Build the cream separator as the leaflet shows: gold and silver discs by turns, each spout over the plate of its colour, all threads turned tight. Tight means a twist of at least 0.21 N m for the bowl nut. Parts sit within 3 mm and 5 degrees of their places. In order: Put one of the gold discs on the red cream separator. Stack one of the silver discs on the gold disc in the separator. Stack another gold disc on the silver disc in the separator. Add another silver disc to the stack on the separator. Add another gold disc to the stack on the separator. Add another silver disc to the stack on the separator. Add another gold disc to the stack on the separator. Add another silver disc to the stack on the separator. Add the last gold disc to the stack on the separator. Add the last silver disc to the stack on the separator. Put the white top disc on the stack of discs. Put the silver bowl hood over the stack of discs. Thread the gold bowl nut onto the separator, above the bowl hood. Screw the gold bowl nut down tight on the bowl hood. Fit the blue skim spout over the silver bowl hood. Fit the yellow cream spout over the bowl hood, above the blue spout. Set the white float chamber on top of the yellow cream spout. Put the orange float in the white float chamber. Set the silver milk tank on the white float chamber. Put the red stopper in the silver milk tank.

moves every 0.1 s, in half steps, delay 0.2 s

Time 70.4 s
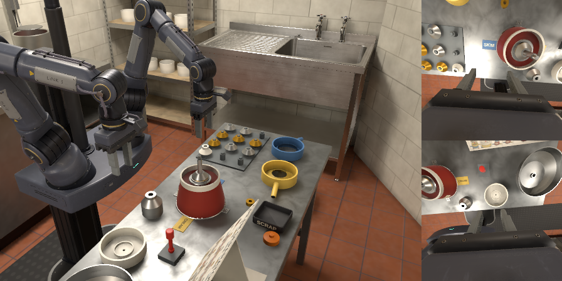C529 R438632448500600500454500411040e360558464 L492652541501600500454500411070e439557590

L515548628
L514552623
L515560624
L514564618
L514574615
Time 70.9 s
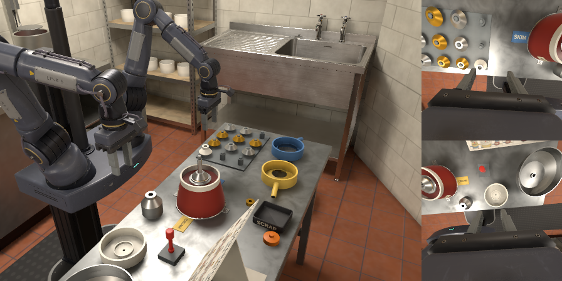C529 R438632448500600500454500411040e360558464 L497665574500600500454500411070e437557600

L511582609
L509594593500500500500
L508598573
L503584546
L499560519
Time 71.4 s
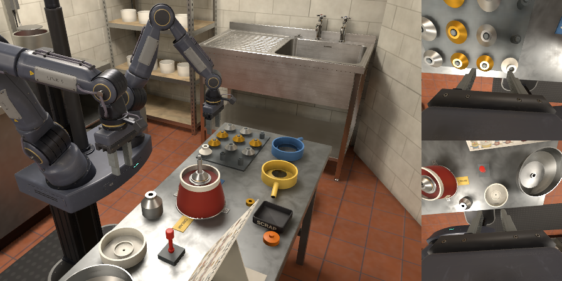C529 R438632448500600500454500411040e360558464 L500685599500600499454499411070e448562599

L498530503
hold
L498500499
hold
hold
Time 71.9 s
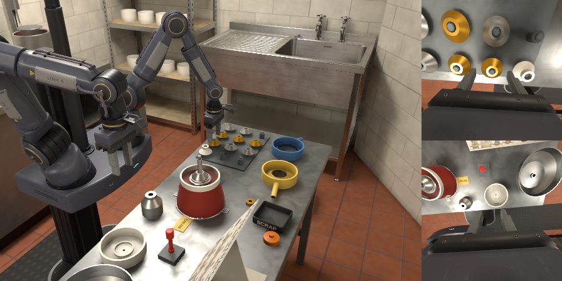C529 R438632448500600500454500411040e360558464 L500696603500600500454500411070e460568599

hold
L498500499
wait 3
L497516501
L497530501
L499538502
L499534502
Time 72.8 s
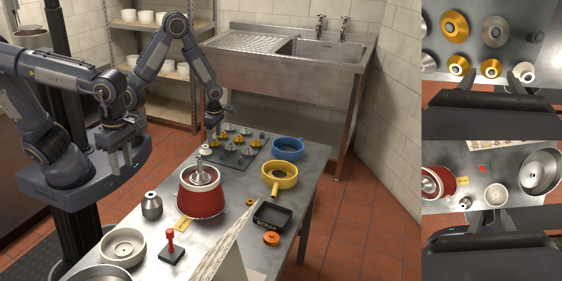C529 R438632448500600500454500411040e360558464 L500698602500600500454500411070e461569599

L498522499
hold
hold
L497500501500500500483
hold
hold
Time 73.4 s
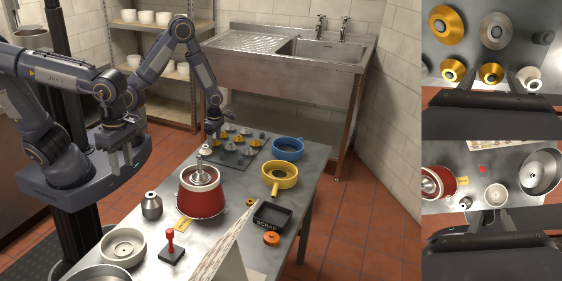C529 R438632448500600500454500411040e360558464 L500703602500600500454500411070e466573599

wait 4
L497500501500500500495
hold
hold
L499502502
L499498502
L497482501
